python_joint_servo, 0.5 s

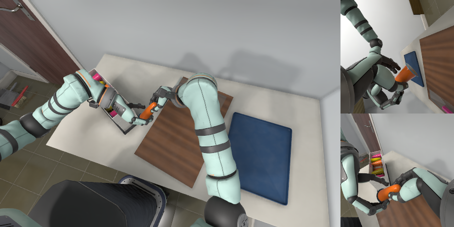R joints 55 34 -28 87 117 -101 65, 487 -58 302, -55 45 -70, 80 52 -29, 17, tips 14 24 104, 18 55 106, 3 54 105. L joints 45 21 -28 106 93 -84 -57, 461 -41 288, 60 -42 -68, 57 82 -1, 37, tips 13 -15 105, 18 -64 106, 3 -64 105. Torso joints 323. Base. Camera 304 -234 760, 36 22 -91, 43 -90 -5
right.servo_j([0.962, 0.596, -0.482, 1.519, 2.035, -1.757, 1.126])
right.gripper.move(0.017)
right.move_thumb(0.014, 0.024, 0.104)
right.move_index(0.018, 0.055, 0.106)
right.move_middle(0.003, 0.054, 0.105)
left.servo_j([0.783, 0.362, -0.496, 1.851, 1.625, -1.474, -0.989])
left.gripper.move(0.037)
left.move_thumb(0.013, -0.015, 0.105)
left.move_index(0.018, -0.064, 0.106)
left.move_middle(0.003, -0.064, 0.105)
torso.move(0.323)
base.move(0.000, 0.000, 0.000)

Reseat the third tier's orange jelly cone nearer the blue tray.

right.servo_j([0.964, 0.595, -0.483, 1.515, 2.039, -1.759, 1.126])
right.gripper.move(0.002)
right.move_thumb(0.015, 0.034, 0.101)
right.move_index(0.017, 0.047, 0.104)
right.move_middle(0.003, 0.051, 0.104)
left.servo_j([0.784, 0.359, -0.497, 1.845, 1.622, -1.471, -0.994])
left.gripper.move(0.026)
left.move_thumb(0.013, -0.021, 0.105)
left.move_index(0.018, -0.057, 0.105)
left.move_middle(0.003, -0.059, 0.105)
